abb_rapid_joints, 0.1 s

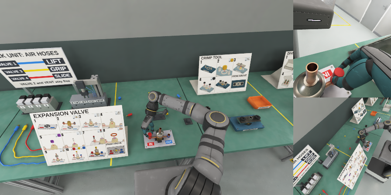R joints 45 89 80 94 -48 90 -68, 366 94 70, -34 -22 -91, -52 85 -1, 9, tips 12 25 104, 13 55 105, 5 38 54. Torso joints 587. Base. Camera 20 150 740, 69 -8 -72, -11 -99 0
MoveAbsJ [44.7,88.7,80.4,93.9,-47.6,90.3,-67.7], vmax, fine, tool0;
g_MoveTo 9.2;
Set_thumb [12.0,24.5,103.7];
Set_index [12.5,54.9,105.2];
Set_middle [5.4,37.8,53.8];
Set_torso [587.2];
Set_base [0.0,0.0,0.0];

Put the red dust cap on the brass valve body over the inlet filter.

MoveAbsJ [44.6,89.2,79.8,93.7,-48.1,89.9,-68.1], vmax, fine, tool0;
g_MoveTo 0.0;
Set_thumb [12.3,29.7,102.3];
Set_index [13.4,49.0,103.5];
Set_middle [5.4,37.8,53.7];
